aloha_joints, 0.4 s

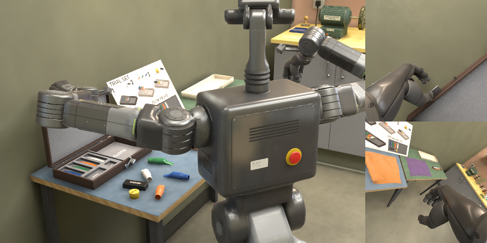R joints 65 82 -38 123 73 -89 46, 402 -378 282, 0 0 -100, 99 -17 0, 36, tips 15 21 125, 21 72 125, 4 73 125, -12 73 122, -27 75 109. L joints 106 57 -116 91 7 -53 102, 672 416 261, 65 26 -71, -66 -26 -70, 29, tips 15 -25 124, 23 -70 126, 7 -69 125, -10 -40 66, -21 -39 59. Torso joints 304. Base. Camera -1080 633 862, 86 -34 -37, -37 -93 -2
[1.843, 0.995, -2.027, 1.593, 0.117, -0.917, 1.781, 0.30, 0.015, -0.025, 0.124, 0.023, -0.070, 0.126, 0.007, -0.069, 0.125, -0.010, -0.040, 0.066, -0.021, -0.039, 0.059, 1.140, 1.429, -0.655, 2.152, 1.282, -1.549, 0.806, 0.38, 0.015, 0.021, 0.125, 0.021, 0.072, 0.125, 0.004, 0.073, 0.125, -0.012, 0.073, 0.122, -0.027, 0.075, 0.109, 0.304, 0.000, 0.000, 0.000]

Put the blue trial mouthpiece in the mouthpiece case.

[1.845, 1.013, -2.015, 1.645, 0.115, -0.955, 1.772, 0.31, 0.015, -0.024, 0.125, 0.023, -0.070, 0.126, 0.007, -0.069, 0.125, -0.010, -0.040, 0.066, -0.021, -0.039, 0.059, 1.141, 1.430, -0.654, 2.152, 1.283, -1.550, 0.805, 0.38, 0.015, 0.021, 0.125, 0.021, 0.071, 0.125, 0.004, 0.073, 0.125, -0.012, 0.073, 0.122, -0.027, 0.075, 0.109, 0.303, 0.000, 0.000, 0.000]
